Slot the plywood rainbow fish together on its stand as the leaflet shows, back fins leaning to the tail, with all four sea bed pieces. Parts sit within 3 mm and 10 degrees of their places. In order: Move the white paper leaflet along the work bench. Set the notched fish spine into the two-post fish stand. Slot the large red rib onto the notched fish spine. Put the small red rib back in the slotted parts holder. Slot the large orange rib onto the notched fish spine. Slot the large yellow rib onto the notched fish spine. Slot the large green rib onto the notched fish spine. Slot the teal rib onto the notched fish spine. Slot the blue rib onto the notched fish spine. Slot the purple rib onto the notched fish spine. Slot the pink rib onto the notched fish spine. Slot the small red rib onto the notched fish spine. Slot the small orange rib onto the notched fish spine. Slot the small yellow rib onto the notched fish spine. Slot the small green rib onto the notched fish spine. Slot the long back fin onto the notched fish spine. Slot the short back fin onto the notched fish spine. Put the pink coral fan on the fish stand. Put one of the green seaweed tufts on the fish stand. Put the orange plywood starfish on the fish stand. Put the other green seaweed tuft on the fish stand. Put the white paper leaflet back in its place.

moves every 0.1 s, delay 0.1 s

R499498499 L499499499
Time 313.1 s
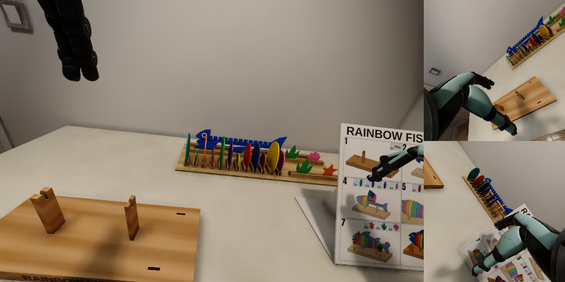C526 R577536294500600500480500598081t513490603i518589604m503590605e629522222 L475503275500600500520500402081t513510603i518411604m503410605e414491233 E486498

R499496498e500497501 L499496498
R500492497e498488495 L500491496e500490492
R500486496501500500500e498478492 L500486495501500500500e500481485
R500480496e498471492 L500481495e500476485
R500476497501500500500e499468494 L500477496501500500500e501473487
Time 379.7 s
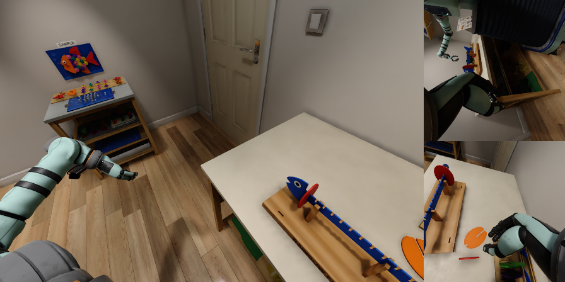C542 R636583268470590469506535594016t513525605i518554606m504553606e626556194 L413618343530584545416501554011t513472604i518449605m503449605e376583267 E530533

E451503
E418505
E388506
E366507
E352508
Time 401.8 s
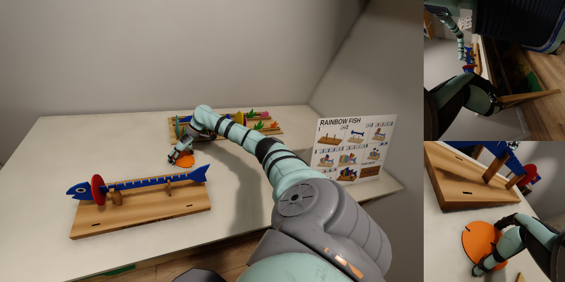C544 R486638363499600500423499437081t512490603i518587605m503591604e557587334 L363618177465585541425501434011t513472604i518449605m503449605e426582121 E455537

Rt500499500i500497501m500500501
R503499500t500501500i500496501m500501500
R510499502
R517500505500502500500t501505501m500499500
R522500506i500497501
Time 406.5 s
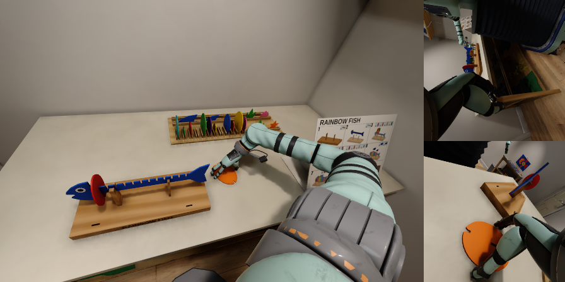C544 R531638348499600500409499459081t512486601i518588604m502593604e601574312 L363618177465584541425501434011t513472604i518449605m503449605e426582121 E455537

R500496499t500500501i500502499
R500492499i500502499m501500500
R501486500
R501479499t501501500
R501471499i500502499
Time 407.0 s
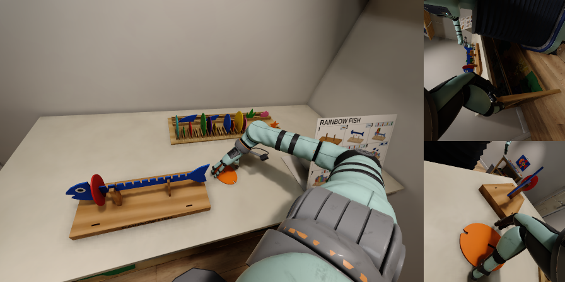C544 R531635348500600500409500459081t512486602i518590604m503592604e602571312 L363617177465585541425501434011t513472604i518449605m503449605e426582121 E455537

R501475499
R500487499
hold
hold
hold
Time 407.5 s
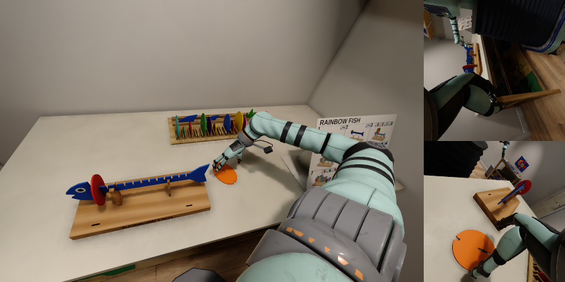C544 R531626348500600500409500459081t513487602i518589604m503592604e603565313 L363618177465585541425501434011t513472604i518449605m503449605e426582121 E455537

R488499502500499500500
R474499504500497500500
R461499506500495500500
R452498506500493500500
R449498506500493500500
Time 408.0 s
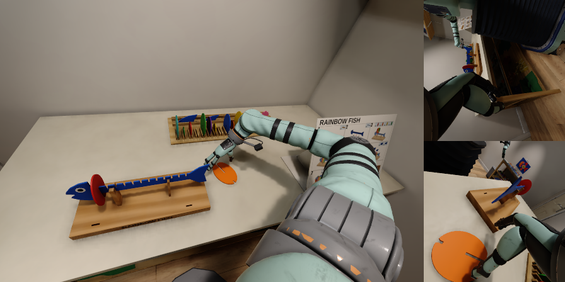C544 R520626350500600500411500455081t513487602i518589604m503592604e596568320 L363618177465585541425501434011t513472604i518449605m503449605e426582121 E455537

R451498506501493501500
R461497505501495501500
R473497503500497501500
R486498501
hold
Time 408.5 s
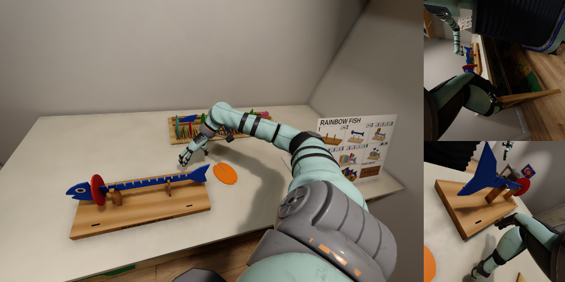C544 R498625353500600500416500445081t513487602i518590604m503592604e578576331 L363618177465585541425501434011t513472604i518449605m503449605e426582121 E455537

hold
hold
hold
B499500499
B492497491
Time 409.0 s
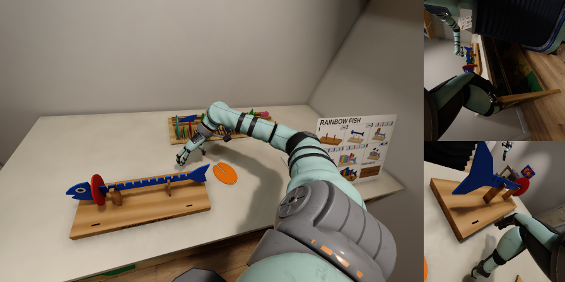C544 R496625353500600500416499445081t513487602i518590604m503592604e576577331 L363618177465585541425501434011t513472604i518449605m503449605e426582121 E455537

B479491477
B466486462
B456483452
B450481446
B450481446
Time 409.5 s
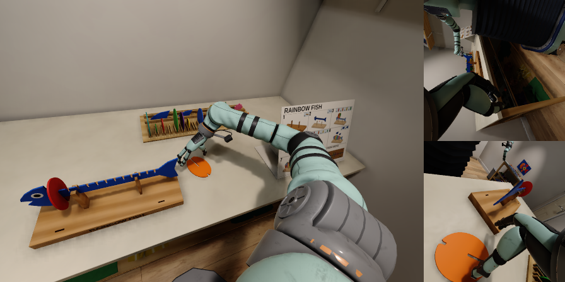C544 R497625352499600500416499445081t513487602i518590604m503592604e572576333 L364617177465584541425501434011t513472604i518449605m503449605e426582119 E455537

Ri500502499 B456483452
B467486463
B481492478
hold
hold
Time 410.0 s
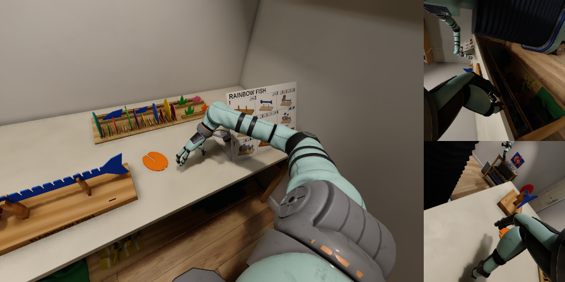C544 R495625353499600500416499445081t513487602i518589604m503592604e573577332 L362617177465584541425500434011t513472604i518449605m503449605e424583122 E455537

hold
hold
hold
hold
hold
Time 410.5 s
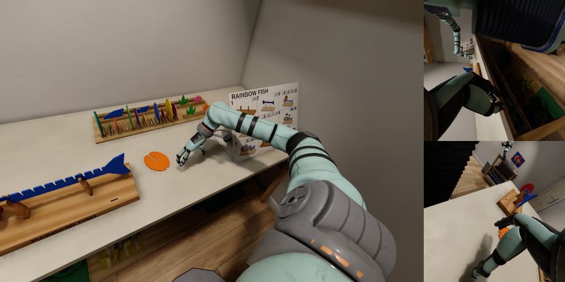C544 R496625353499600500416499445081t513487602i518589604m503592604e576576331 L363617177465584541425501434011t513472604i518449605m503449605e426582121 E455537

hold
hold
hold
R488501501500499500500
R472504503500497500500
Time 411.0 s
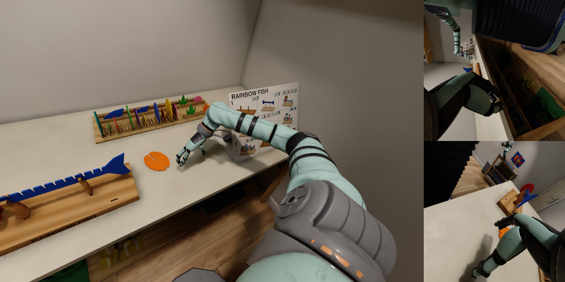C544 R496626353500600500416499445081t513487602i518590604m503592604e577577331 L363618177465584541425501434011t513472604i518449605m503449605e426582121 E455537

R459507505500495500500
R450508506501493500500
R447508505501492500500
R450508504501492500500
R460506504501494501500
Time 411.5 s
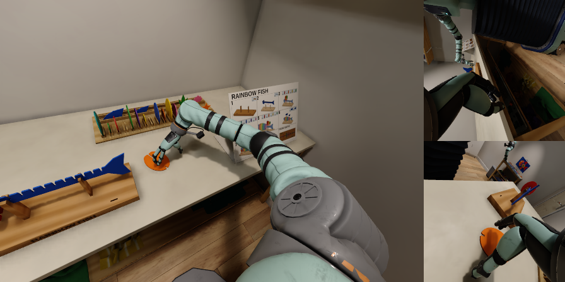C544 R471631356500600499424500435081t513487602i518590604m503592604e552583336 L363618177465585541425501434011t513472604i518449605m503449605e426582121 E455537

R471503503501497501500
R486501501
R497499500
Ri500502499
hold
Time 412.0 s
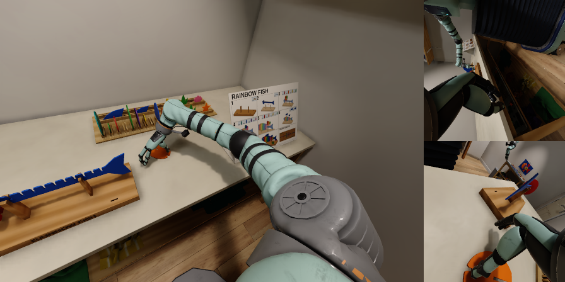C544 R460632357500600500427500432081t513487602i518590604m503592604e536584336 L363618177465584541425501434011t513472604i518449605m503449605e427582121 E455537

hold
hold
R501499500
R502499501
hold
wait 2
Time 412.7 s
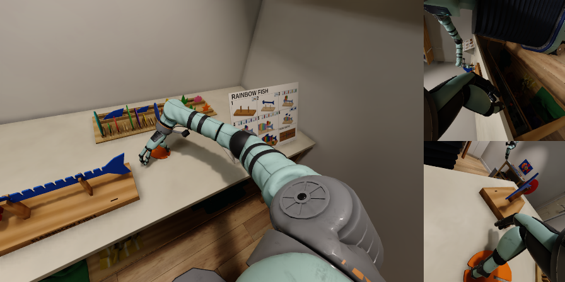C544 R460632358500600500426500432081t513487602i518590604m503592604e536584336 L363618177465584541425501434011t513472604i518449605m503449605e426582121 E455537

R500498504500503500500t500496498i500508496m500504497
R500497510500507500500
R499496513500509500500i500507496m500504498
R499497514500510500500i500505497
R499498514500510500500
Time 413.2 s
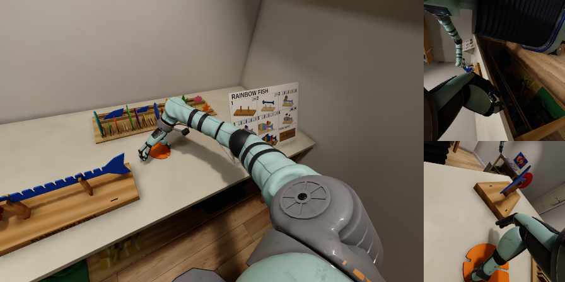C544 R459632362500600500420500440081t513483600i518594602m503596601e536584337 L363618177465584541425501434011t513472604i518449605m503449605e426582121 E455537

R499498514501510500500
R499499514501510500500
R499500514500510500500
R499500512500509501500
R500500510501507501500
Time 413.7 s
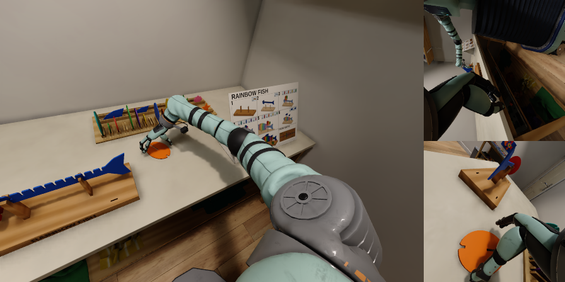C544 R458632370500600500410500457081t513483600i518594602m503597602e534583337 L363618177465584541425501434011t513472604i518449605m503449605e426582121 E455537

R501500506
R501499501500501500500
hold
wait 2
R501499500
R501500500
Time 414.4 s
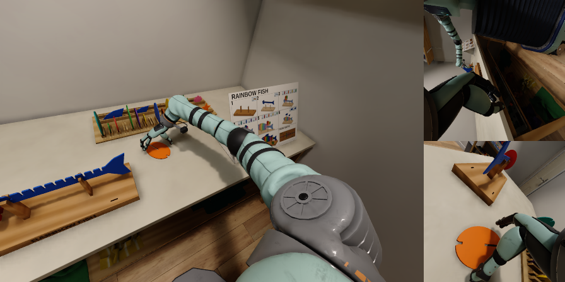C544 R458632372500600500408500461081t513483600i518594602m503597602e534583337 L363618177465585541425501434011t513472604i518449605m503449605e427582121 E455537

R500503500
R500506500
R500508500500501500500
R501508499
R501506499
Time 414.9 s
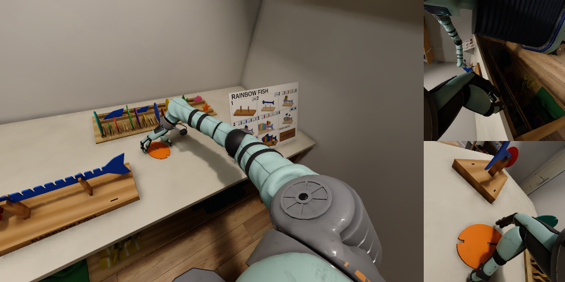C544 R458636373500600500408500462081t513483600i518594602m503597602e532584336 L363618177465585541425501434011t513472604i518449605m503449605e427582121 E455537

R501503500
R501501500
hold
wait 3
R501499500t500503502i500495502m500497502
Rt500505503i500490503m500494503
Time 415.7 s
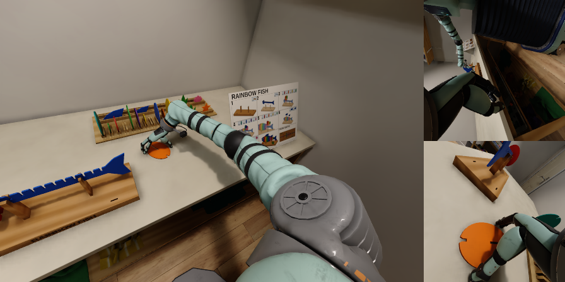C544 R458638372500600500407500462081t513483600i518594602m503597602e531585336 L363618177465585541425501434011t513472604i518449605m503449605e427582121 E455537

R501499499t500506503
Rt500508503i500494501m500494502
Rt500503501i500502499m500495501
Rm500495501
R503501499m500496501
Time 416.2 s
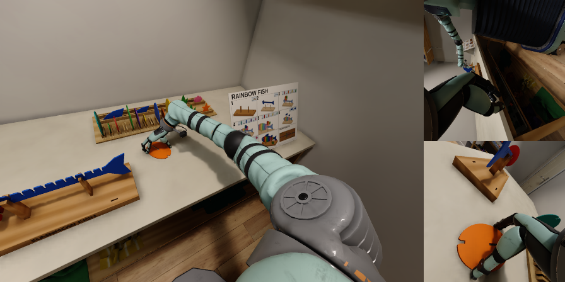C544 R457638373500600500407500462081t512486602i517585606m503591604e531585336 L363618177465584541425501434011t513472604i518449605m503449605e427582121 E455537

R505501492
R508501484
R510501479m501495501
R511501477m501494501
R511501476
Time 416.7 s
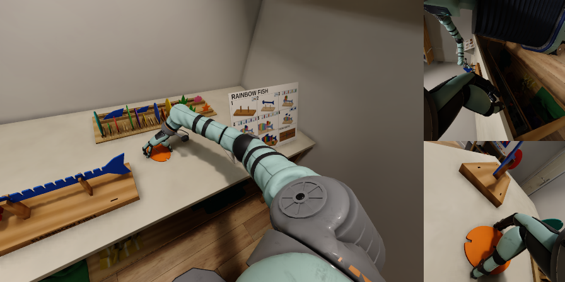C544 R460638367499600501407500462081t512487602i517585606m502589605e539587335 L363618177465584541425501434011t513472604i518449605m503449605e426582121 E455537

R511501476m501494500
R511501476m501495500
R511502475m501495500
R512501476m501494500
R511501476m501494501
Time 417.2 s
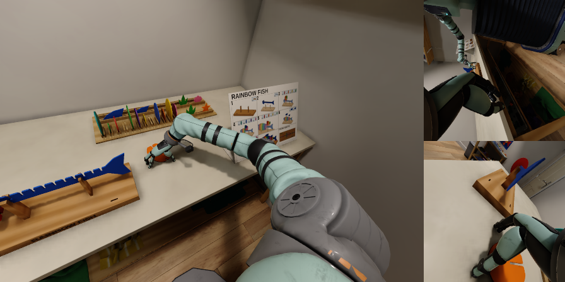C544 R465638353499600501407499462081t512488602i517584606m503582604e551589334 L363618177465584541425501434011t513472604i518449605m503449605e426582121 E455537

R511501476m501494501
R511501476m501494501
R511501476m500495500
R511501476m500495500
R511501476m500495500
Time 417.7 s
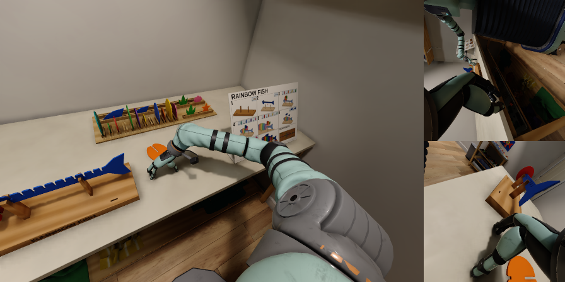C544 R470638340499600501407499462079t512488603i517584606m503573605e560589332 L363618177465584541425501434011t513472604i518449605m503449605e426582121 E455537

R511501476m501495501
R511501476m501495501
R511501476m501496501
R511501476m500496500
R511501476m500496500
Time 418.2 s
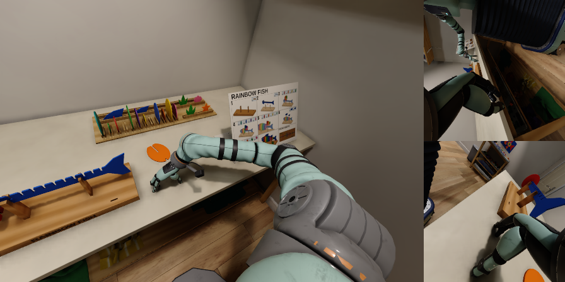C544 R476638328499600501407499462075t512488603i517585606m503566605e568589329 L363618177465584541425501434011t513472604i518449605m503449605e426582121 E455537

R510501478m500496501
R508501482m500497501
R505501489m500496501
R503501495m500496501
hold
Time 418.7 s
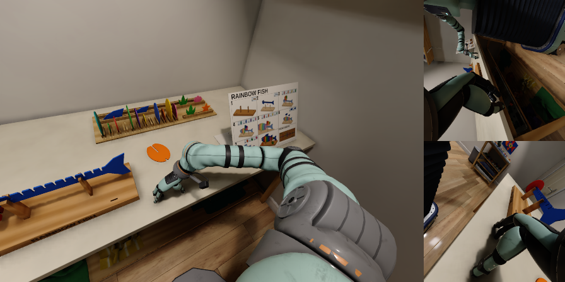C544 R479638319499600501407499462072t512488603i517585606m503559604e572589328 L363618177465584541425501434011t513472604i518449605m503449605e426582121 E455537

Rm501496500
Rm501496500
Rm501496500
Rm500496500
R502501500m500497501
Rm500497501
